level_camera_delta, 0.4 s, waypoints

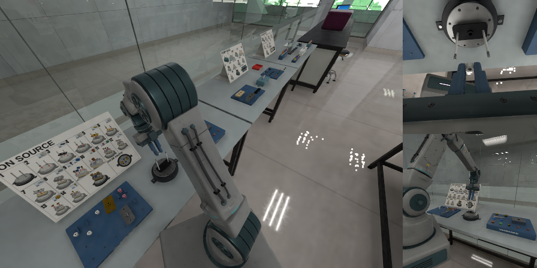R -197 530 414, 29 93 -23, 62 1 78, 13. Base. Camera 697, 0 71 70, 100 0 0

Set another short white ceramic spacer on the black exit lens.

R522511526500500500495 B500500500
